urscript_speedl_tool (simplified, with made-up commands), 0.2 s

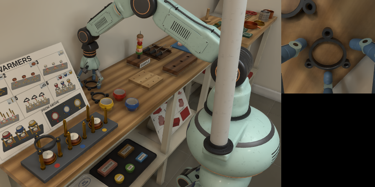R -202 721 1156, 0 100 -1, -81 1 59, 81, tips 0 -49 147, 42 25 146, -41 24 146. Base. Camera 737, 3 55 83, 100 -6 0

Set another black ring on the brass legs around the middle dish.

speedl(in_tool([0.000, 0.000, 0.000, 0.00, 0.00, 0.00]), a=5)
rq_move(118)
set_thumb([0.000, 0.031, 0.000])
set_index([-0.023, -0.015, 0.003])
set_middle([0.013, -0.007, 0.002])
set_base([0.000, 0.000, 0.00])
